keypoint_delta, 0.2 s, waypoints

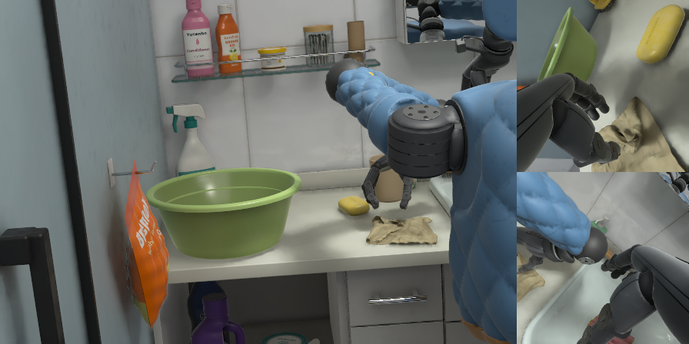R 438 312 1752, 0 100 0, -12 0 99, 96, tips 17 -13 122, 29 106 124, 6 107 125, -18 107 121. L 249 509 1803, -11 94 -33, 99 7 -14, 44, tips 17 -16 124, 26 -77 125, 6 -77 124, -15 -77 121. Camera 567, -2 22 97, 100 8 0

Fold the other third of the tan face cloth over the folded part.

R499500499500500500500500500 L473488481510503507507512532t500500500i500500500m500500500r500500500
